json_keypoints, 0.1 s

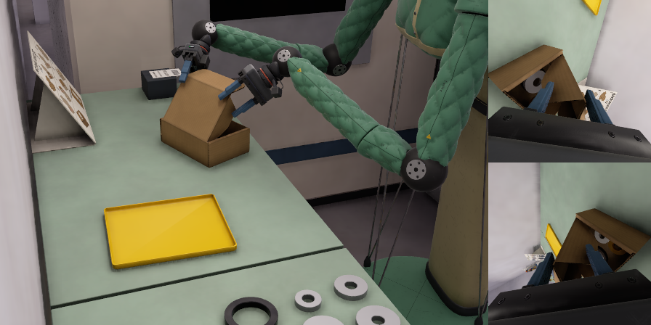R 789 -218 171, 39 72 -58, -27 -51 -82, 60. L 678 -43 171, 82 3 -57, 57 2 82, 60. Base. Camera 929 1637 875, -15 -87 -47, -99 17 1
{"right": {"points": [742.1, -304.7, 240.3, 799.3, -197.9, 204.0, 777.7, -238.8, 138.3]}, "left": {"points": [579.3, -47.3, 239.4, 700.4, -42.2, 203.4, 654.8, -44.1, 138.0]}, "base": [0.0, 0.0, 0.000]}

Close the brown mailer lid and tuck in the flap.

{"right": {"points": [718.0, -318.9, 213.2, 775.1, -212.1, 176.5, 753.2, -253.0, 111.1]}, "left": {"points": [555.0, -61.6, 212.5, 676.0, -56.3, 176.2, 630.4, -58.4, 111.1]}}
